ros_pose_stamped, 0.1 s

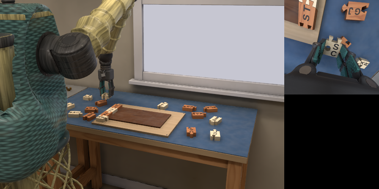R 775 -7 82, 0 1 -100, 8 100 1, 43. Base. Camera -841 -752 678, 90 29 -33, 30 -95 -1
pose: {position: {x: 0.7754, y: -0.0069, z: 0.0816}, orientation: {x: 0.040, y: 0.999, z: 0.003, w: 0.002}}
gripper: {position: 0.0428}
base: {forward: 0.0000, left: 0.0000, turn_left: 0.000}

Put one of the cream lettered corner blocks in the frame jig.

pose: {position: {x: 0.7673, y: -0.0566, z: 0.0804}, orientation: {x: 0.043, y: 0.999, z: 0.001, w: -0.001}}
gripper: {position: 0.0332}
